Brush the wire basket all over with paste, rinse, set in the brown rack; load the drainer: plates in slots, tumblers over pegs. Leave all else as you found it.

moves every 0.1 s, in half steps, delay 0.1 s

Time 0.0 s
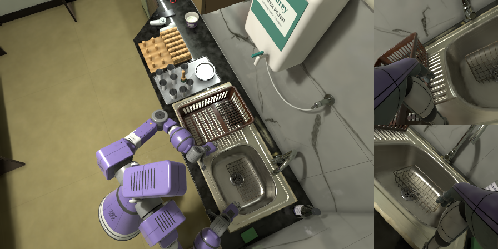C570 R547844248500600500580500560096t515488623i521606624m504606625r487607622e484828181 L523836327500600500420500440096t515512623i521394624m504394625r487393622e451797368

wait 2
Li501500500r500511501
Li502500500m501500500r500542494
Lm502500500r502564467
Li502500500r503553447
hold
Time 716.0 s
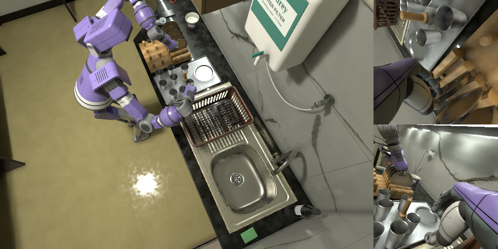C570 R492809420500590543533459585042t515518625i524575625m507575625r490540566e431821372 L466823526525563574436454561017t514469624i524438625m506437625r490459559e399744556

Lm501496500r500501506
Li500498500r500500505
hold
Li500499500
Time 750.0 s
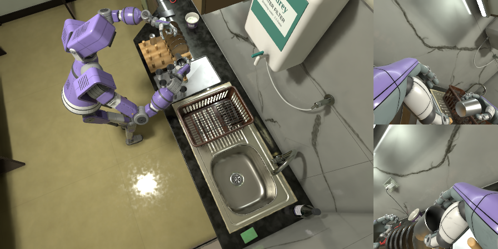C570 R478802476466524591593498536046t514515624i524576625m506576626r490543556e415830391 L462800518531516406405506469064t514493625i523414625m507414625r490460566e350800563

R486492554530496516500 L524504451470488502500
R490492548528496515500 L522502447478490501500
R494494533519498510500 L523502445488494499500
R498498516509500505500 L522502447
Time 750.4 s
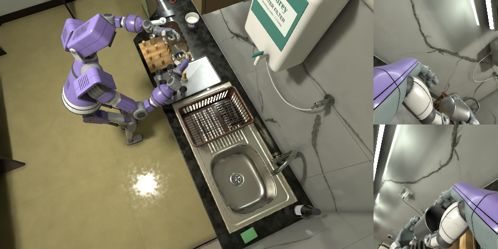C570 R476800486462502592593500538046t514515624i524576625m506576626r490543556e412834401 L467800508538500408408500462064t514493625i523414625m507414625r490460566e354805559

R499500506504500503500 L520500449
R500500502 L517500460
L512498470
L508500481
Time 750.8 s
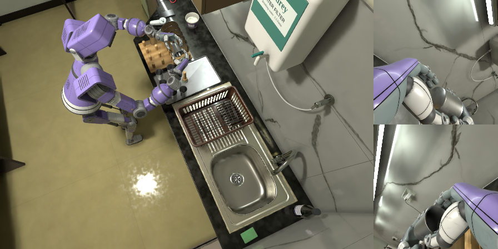C570 R476800487462499593593500538046t514515624i524576625m506576626r490543556e412834402 L471800498538500408408500462064t514493625i523414625m507414625r490460566e360804557

L503500492
hold
L500500500
hold
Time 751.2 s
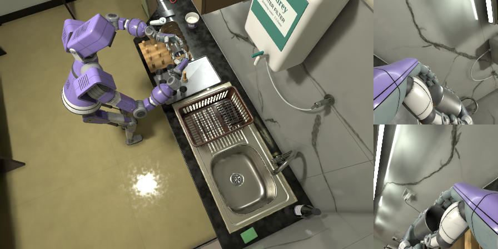C570 R476800487462500593593500538046t514515624i524576625m506576626r490543556e412834402 L471800497538500408408500462064t514493625i523414625m507414625r490460566e360803557

Lt501498500i500503500m500503500
Lt501493500i500508500m500508500
Lt500489500i500512500m500512500
Lt500489500i500512500m500512500
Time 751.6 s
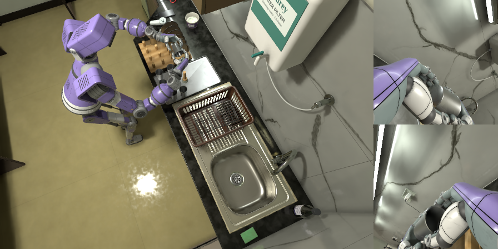C570 R476800487462500593593500538046t514515624i524576625m506576626r490543556e412834402 L471800497538500408408500462052t515488625i523421625m507421625r490460566e360803557

Lt500490500i500507500m500510500
Lt500492500i501500500m500505500
Lt500497499i500502499m500501499
Lt501492498i500505499m499503498r500500497
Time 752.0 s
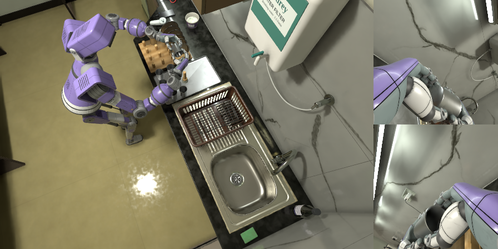C570 R476800487462500592592500538046t514515624i524576625m506576626r490543556e412834402 L471800497538500408408500462042t515483625i524425626m507426626r490460566e360803557

Rt502515498 Li499506499
Lt501491498i499506499m500505499
Lt501489498i499507499m500505499r500500497
Lt500488498m500506499
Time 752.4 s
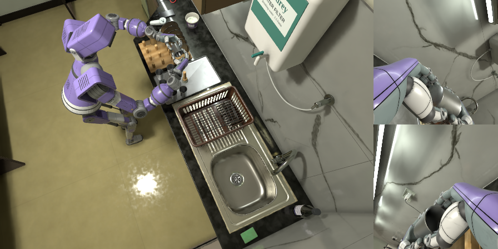C570 R476800487462500593593500538046t515515624i524576625m506576626r490543556e412834402 L471800497538500408408500462041t515482624i524426625m506426625r490460563e360803557

Lr500500497
Lt500486498i499509499m500507499r500499497
L500500500
Lm500507498r500499497
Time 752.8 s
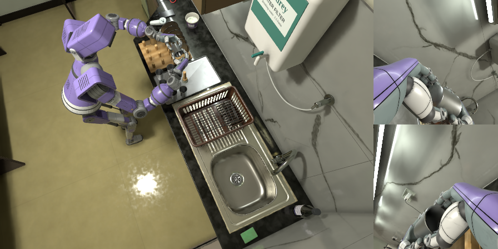C570 R476800487462500593593500538046t515515624i524576625m506576626r490543556e412834402 L471800497538500408408500462040t515482624i524427626m506427625r490459559e360803557

hold
hold
Rt501508499i500496500m500496499 Lr500499499
Rt501500500i500500501m500499500
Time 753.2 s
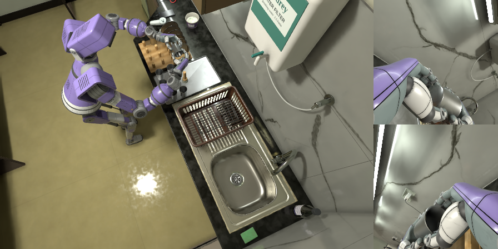C570 R476800487462500593593500538047t515514624i524576625m506576626r490543556e412834402 L471800497538500408408500462040t515482624i524427626m506427625r490459557e360803557

Rt500499500i500501500m500501500
Rt500499500i500502500m500502500
Rt500499500i500503499m500503500
Rt500498500i500503500m500503500
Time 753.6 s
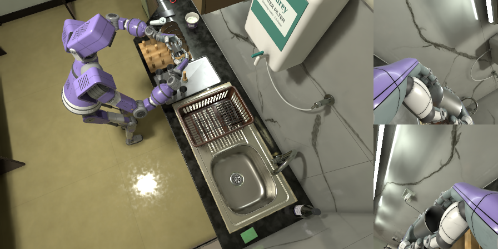C570 R476800487462500593593500538051t515512624i524578625m506578626r490543556e412834402 L471800497538500408408500462040t515482624i524427626m506427625r490458556e360803557

Rt500492500i500508500m500510500r500498504
Rt500492500i500509500m500510500r500499505
Rt500495500r500499505
Rr500499505
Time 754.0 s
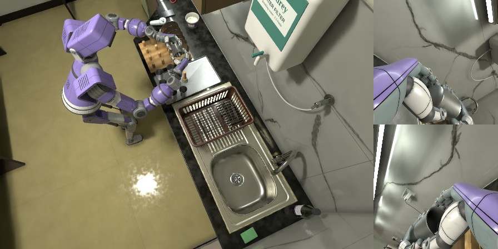C570 R476800487462500593593500538068t514505624i524587625m506588626r490542561e412834402 L471800497538500408408500462040t514482624i524427626m506427625r490458556e360803557

Rr500499505
Rr500499504
hold
hold
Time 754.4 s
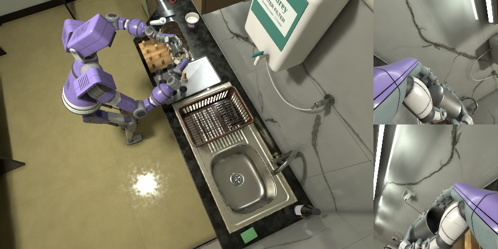C570 R476800487462500593593500538068t514505624i524588625m506589626r490541566e412834402 L471800497538500408408500462040t514482624i524427626m506427625r490458556e360803557

R501500496
R504500487 L500500502
R507500475498500498500 L495500511
R511500460498500496500 L489500526502500500500
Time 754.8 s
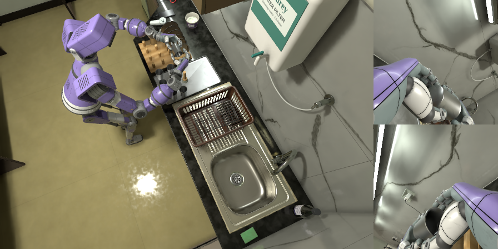C570 R477800484462500593593500538068t514505624i524588625m506589626r490541566e412834400 L471800498538500408408500462040t514482624i524427626m506427625r490458556e360803557

R501498456493498491500 L483502538508504499500e477498513
R483496460486498484500 L477506543518510498500
R472496465481498478500 L477508541526514495500
R468500468479496474500 L476510537532516494500t502486497r500499499
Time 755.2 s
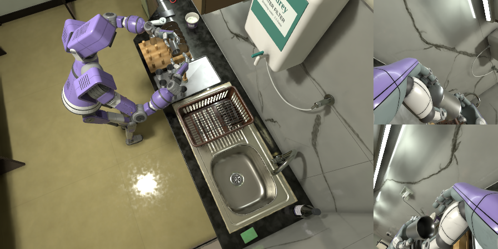C570 R474800475462513592592494539069t514505624i524588625m506589626r490541566e412833392 L466802507533511406406506468040t514482624i524427626m506427625r490458556e355803560

R472506467476492473500 L476512533536516496500
R478512466477490475500 L476512531536516496500
R486516465475490475500 L473514527534518494500
R494522465475488475500 L471514528535520494500
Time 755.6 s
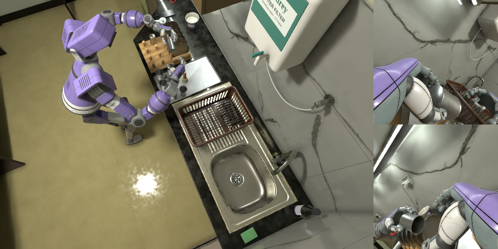C570 R469803468462537585587484546069t514505624i524588625m506589626r490541566e412830383 L460805514522534409403517483040t515482624i524427626m506428625r490457555e353799562

R500524466475486479500 L471512524536518496500
R508528467475486479500 L472514522534518496500
R512532468473484479500 L470516520534518496500e491474511
R516534470473484479500 L470514520534518496500
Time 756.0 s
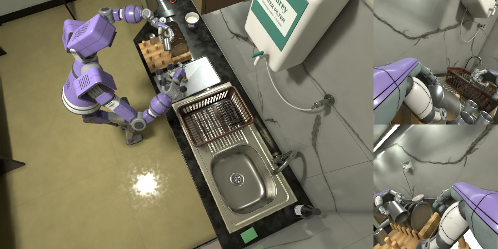C570 R470810460461558571578480559069t514505624i524588625m506589626r490541566e415825377 L454809519512556418403523501040t515482624i524427626m506428625r490457555e351795564

R518532470473484479500 L468514520536518496500
R521534471473486481500 L468514518536518496500
R521532473473486481500 L468514518536518496500
R521530475471486479500 L468514518534518496500
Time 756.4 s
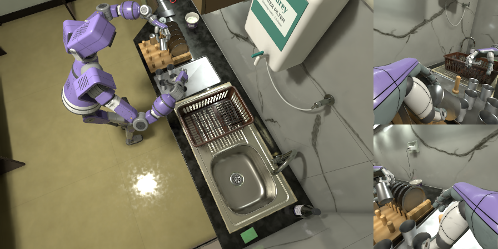C570 R474818453464576554568482571069t514505624i524588625m506589626r490541566e420820375 L447813524505575434405523520040t515482624i524427626m506428625r490457555e349790566

R521528477471486479500 L468516518534518496500
R520526479473488479500 L468514520536518496500
R516524482473488477500 L470514518536518498500
R514520484473488477500 L470514520534516498500
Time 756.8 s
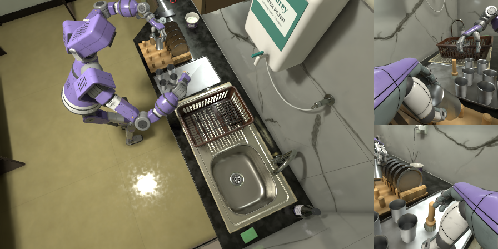C570 R479824448473590533558488580069t514505624i524588625m506589626r490541566e424815374 L439817529500590456410518539040t515482624i524427626m506428625r490457555e346787568

R512518486473490477500 L470514522536516496500
R508516487475490477500 L473516524536518496500
R506514487475490475500 L473514525536518498500
R505512489475492475500 L475514527536516498500
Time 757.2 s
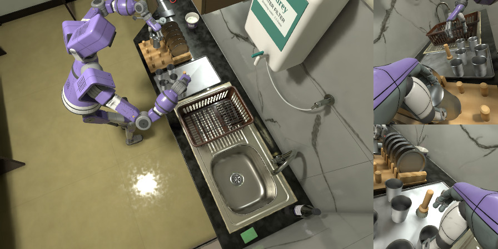C570 R482828444487598513550495586069t514505624i524588625m506589626r490541566e425812373 L433821535499598481416509554040t515482624i524427626m506428625r490457555e343784569

R503508492479492478500 L479512527532512498500t502486498i498509498m501506498e485482506
R500506496484494484500 L484508520522510497500
R500504498491496491500 L491504511512506499500
R500500500498500496500 L497502504
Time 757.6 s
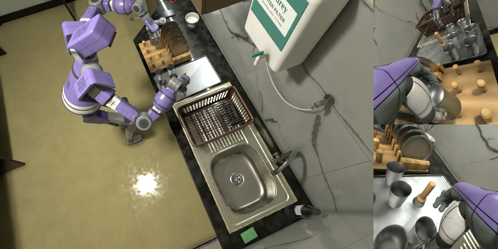C570 R482830442500600500546500589069t514505624i524588625m506589626r490541566e426811372 L430823540500600499420501560040t515483624i523427625m507428625r490457555e340781570

L500500500502500500500
R500500500500500500500
hold
R500504500 L500508500
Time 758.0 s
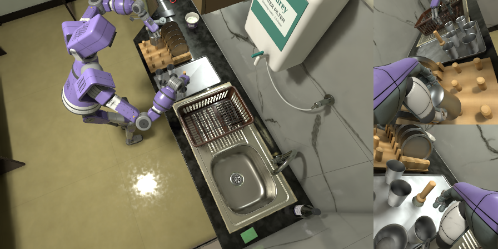C570 R482830442500600500546500589069t514505624i524588625m506589626r490541566e426811372 L430823540500600500420500560040t515483624i523427625m507428625r490457555e340781570

R500514500 L502520498
R502528500 L504536498
R502540500 L504552500500500498500
R502546500 L502560500
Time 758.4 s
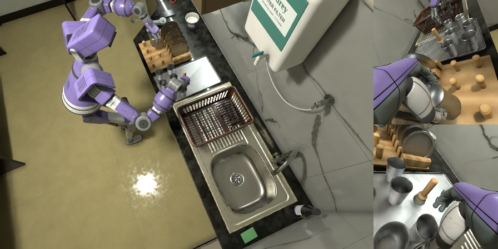C570 R483835442500600500546500589069t514505624i524588625m506589626r490541566e424813372 L430830540500600500420500561040t515483624i523427625m507428625r490457555e340784570

R500546500 L500556500
R500538500 L500544500
R500526500 L500528500t500485498i499508498m500505499
R500512500 L500514500
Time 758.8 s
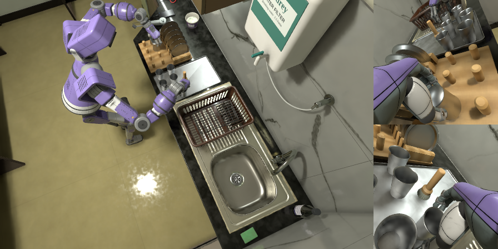C570 R483843442500600500546500589069t514505624i524588625m506589626r490541566e422815372 L431840540501600500420501561040t515483624i523428625m507428625r490457555e340788569

hold
hold
hold
Rt501506500i500494500m500495499 Lt501493499i499504499m500503499
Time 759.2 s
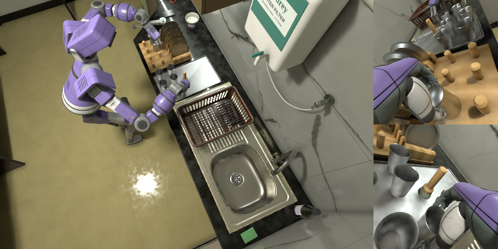C570 R483844442500600500546500589069t514505624i524588625m506589626r490541566e422815371 L431841540501600500420501561040t515483624i523427625m507428625r490457555e340788569

Rt501511500i500488500m500489499 Lt501500500i500501500m500501500
Rt500512500i500487500m500488500 Lt500501500i500499500m500499500
Rt500511500i500489500m500488500 Lt500501500i500498500m500498500
Rt500504500i500499500m500495500 Lt500501500i500497500m500497500
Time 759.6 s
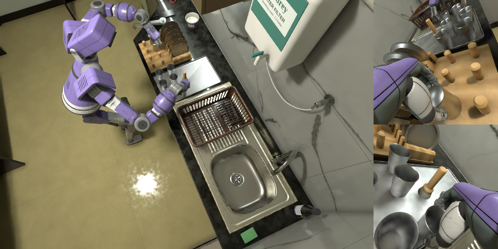C570 R483844442500600500546500589048t515514625i524577625m506578626r490541566e422815371 L431841540501600500420501561044t515485624i523426625m507426625r490457555e340788569

Rt500502500i499499500m500500499 Lt500502500i500497500m500497500
Rt501508499i499497499m500498499r500500498 Lt500508500i500491500m500491500r500502504
Rt501514498i499493499m500495498r500500497 Lt500508500i500490500m500489500r500503506
Rt501514498m500494499 Lt500506500r500502508
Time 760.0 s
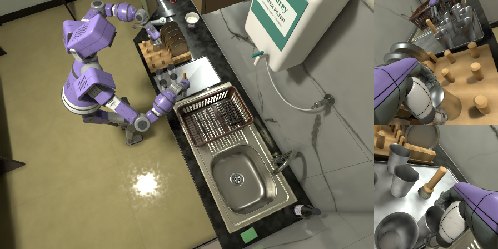C570 R483844442500600500546500589047t515515624i524577625m506578625r490541564e422815371 L431840540501600500420501560058t515491624i523418625m507418625r490459559e340788569

Rt501515498i499491499m500492499r500500497
Rr500500497 Lr500500504
Lr500500503
Rr500500497
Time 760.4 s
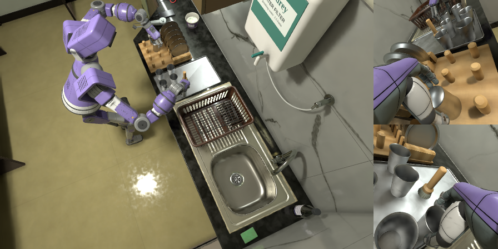C570 R483844442500600500546500589046t515515624i524576625m506577625r490541561e422815371 L431840540501600500420501560064t515493624i523414625m507414625r490460565e340788569

hold
L500496500
Rt500515498r500501498 L500488500
R500490500 L500470500498500500500
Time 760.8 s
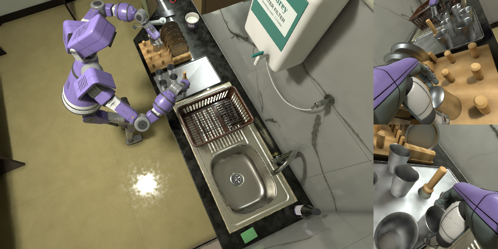C570 R483844442500600500546500589046t515515624i524576625m506577625r490541558e422815371 L431839540501600500420501560064t515493624i523414625m507414625r490459566e340787569

R500476500 L500448498
R500454500r500501499 L500438498490496501500
R500430500 L502446500480492500500e497480504
R500420502502502504500 L506458499472488501500e496488502
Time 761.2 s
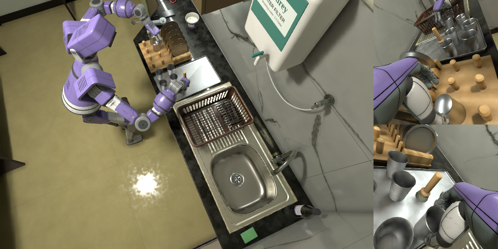C570 R483834442500600500546500589046t515515624i524576625m506577625r490542557e424812372 L431828539501600492419505558064t515493624i523414625m507414625r490459566e340784570

R499424504507502507500 L509464495466486502500
R497440506514506514500 L511470493464484502500
R493458509521508522500 L515472494464484502500
R491470511523510525500 L517474494464484502500
